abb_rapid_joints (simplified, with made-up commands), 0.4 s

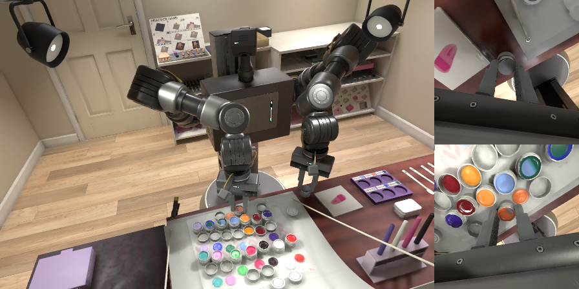R joints 132 21 -126 102 -64 35 14, 522 -201 29, 0 0 -100, -47 -88 0, 26. L joints 134 -1 -128 92 -46 45 140, 510 26 32, -4 -4 -100, -73 -68 5, 26. Torso joints 401. Base. Camera 1029 -355 623, -81 17 -57, 26 96 -8
T_ROB_R: MoveAbsJ [132.4,21.2,-125.8,102.1,-64.1,34.5,14.2], v10, fine, tool0;
T_ROB_R: g_MoveTo 26.1;
T_ROB_L: MoveAbsJ [134.5,-1.4,-127.9,92.4,-45.7,44.7,139.8], v10, fine, tool0;
T_ROB_L: g_MoveTo 26.0;
Set_torso [401.3];
Set_base [0.0,0.0,0.0];

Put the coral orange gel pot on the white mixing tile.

T_ROB_R: MoveAbsJ [132.4,21.1,-125.8,102.0,-64.2,34.6,14.1], v10, fine, tool0;
T_ROB_R: g_MoveTo 23.2;
T_ROB_L: MoveAbsJ [134.4,-1.5,-127.9,92.3,-45.7,44.7,139.8], v10, fine, tool0;
T_ROB_L: g_MoveTo 41.0;
